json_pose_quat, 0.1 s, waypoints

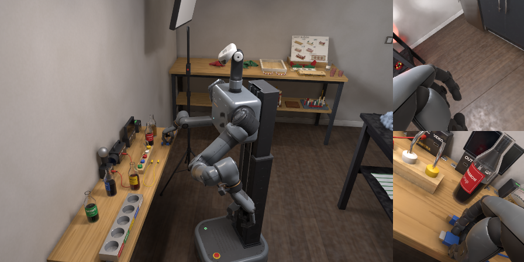R 334 -434 21, 5 8 -100, 88 -47 0, 11, tips 17 32 123, 25 63 125, 6 57 124, -13 40 59. L 258 581 250, 26 3 -96, 85 -49 21, 10, tips 17 -28 108, 26 -65 109, 6 -44 75, -13 -41 67. Base. Camera 630 1294 1084, -24 -84 -49, -96 28 1
{"right": {"position": [0.334, -0.434, 0.021], "rotation": [0.022, -0.855, -0.516, -0.040], "gripper": 0.011, "thumb": [0.017, 0.032, 0.123], "index": [0.025, 0.063, 0.125], "middle": [0.006, 0.057, 0.124], "ring": [-0.013, 0.040, 0.059]}, "left": {"position": [0.258, 0.581, 0.250], "rotation": [0.053, 0.853, 0.504, 0.123], "gripper": 0.010, "thumb": [0.017, -0.028, 0.108], "index": [0.026, -0.065, 0.109], "middle": [0.006, -0.044, 0.075], "ring": [-0.013, -0.041, 0.067]}, "base": [0.000, 0.000, 0.000]}

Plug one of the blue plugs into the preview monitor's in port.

{"right": {"position": [0.335, -0.434, 0.036], "rotation": [0.018, -0.855, -0.516, -0.043], "gripper": 0.000, "thumb": [0.019, 0.052, 0.116], "index": [0.024, 0.052, 0.122], "middle": [0.006, 0.049, 0.120], "ring": [-0.013, 0.041, 0.058]}, "left": {"position": [0.259, 0.581, 0.250], "rotation": [0.051, 0.849, 0.511, 0.121], "middle": [0.006, -0.044, 0.074]}}
